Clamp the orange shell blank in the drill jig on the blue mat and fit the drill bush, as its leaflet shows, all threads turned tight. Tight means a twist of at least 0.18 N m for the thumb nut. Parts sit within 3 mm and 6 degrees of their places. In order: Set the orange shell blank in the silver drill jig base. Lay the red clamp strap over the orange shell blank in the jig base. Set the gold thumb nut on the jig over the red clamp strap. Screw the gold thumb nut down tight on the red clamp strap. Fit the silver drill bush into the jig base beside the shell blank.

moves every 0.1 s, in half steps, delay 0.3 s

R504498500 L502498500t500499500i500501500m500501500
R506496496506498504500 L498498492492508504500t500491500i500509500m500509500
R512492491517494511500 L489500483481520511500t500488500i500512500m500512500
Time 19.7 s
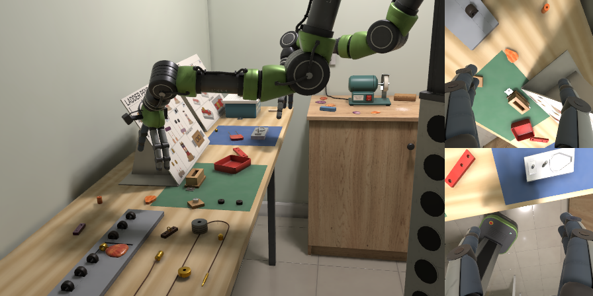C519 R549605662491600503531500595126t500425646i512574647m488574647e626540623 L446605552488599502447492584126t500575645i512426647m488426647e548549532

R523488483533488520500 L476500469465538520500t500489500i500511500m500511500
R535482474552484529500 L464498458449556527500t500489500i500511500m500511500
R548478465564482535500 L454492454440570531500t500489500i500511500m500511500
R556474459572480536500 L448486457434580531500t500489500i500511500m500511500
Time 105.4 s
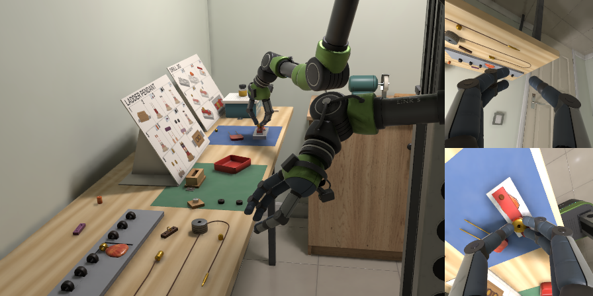C519 R529622687501600499576499435014t500484646i512514646m488515646e574562596 L512601445429571497514510401032t500525645i512476647m488476646e625537430

R500494500500370500500t500496502i500503501m500503501
R500498500500356502500t500496502m500504501
R498496500500350504500i500503501
R498498500500348504500
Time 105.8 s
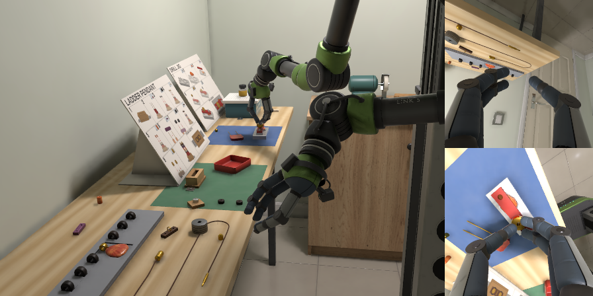C519 R529620686501600499583499444005t500488644i512511646m488510645e574562596 L512601445429571497514510401032t500525645i512476647m488476646e625537430

R500496500500350502500
R500500498498364502500
R500508496498408500500
R500514496498468500500
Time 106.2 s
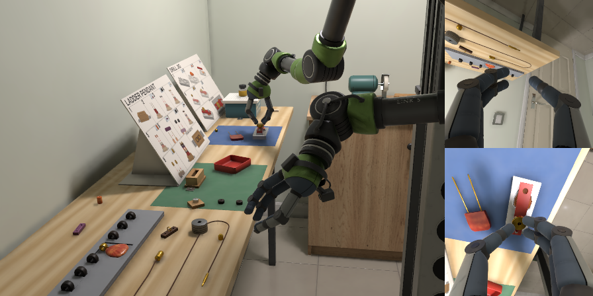C519 R529620686501600501597499525012t500485646i512514647m488514646e572557609 L512601445429571497514510401032t500525645i512476647m488476646e625537430

R500512498500542500500
R500508498500600500500
R502506498500636500500
R502506498500650500500
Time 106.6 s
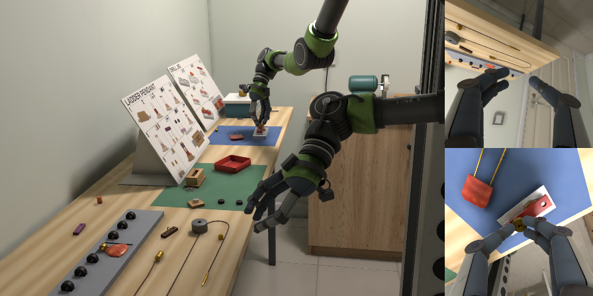C519 R529621687500600500566500575013t500485646i512514647m488514646e568550619 L512601445429571497514510401032t500525645i512476647m488476646e625537430

R502506498500654502500
R500504498500652502500m500500501
R500504498502648502500
R500502498502636502500
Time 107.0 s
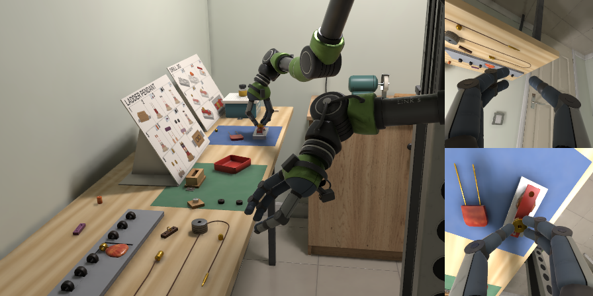C519 R529622687501600500598499521013t500484646i512514647m488515646e572557609 L512601445429571497514510401032t500525645i512476647m488476646e625537430

R500494498504596502500t500501500
R500486498504554502500
R500486498t500502499
Rm500500499
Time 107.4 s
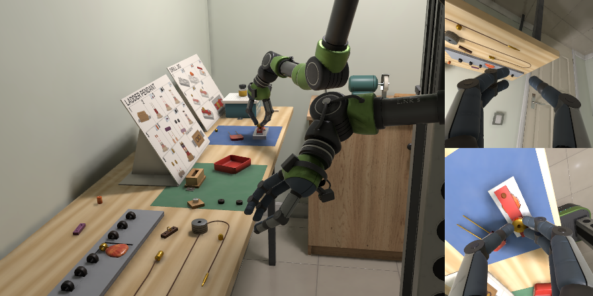C519 R529622687501600499580498441014t500484646i512514646m488515647e574562597 L512601445429571497514510401032t500525645i512476647m488476646e625537430

hold
Rt500499500
hold
hold
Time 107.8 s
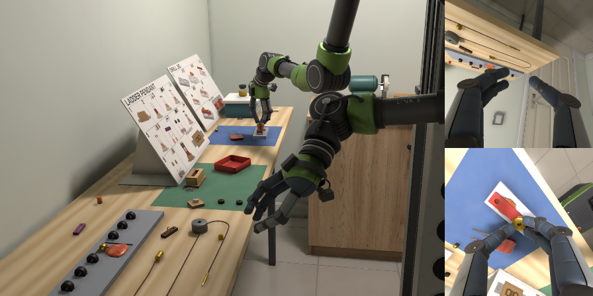C519 R529620687500600500565500424012t500485645i512514647m488515647e574563594 L512601445429571497514510401032t500525645i512476647m488476646e625537430

R500498500498456500500
R500500502498412500500
R500500502500372500500
R500500502500358502500
R500498502500352502500
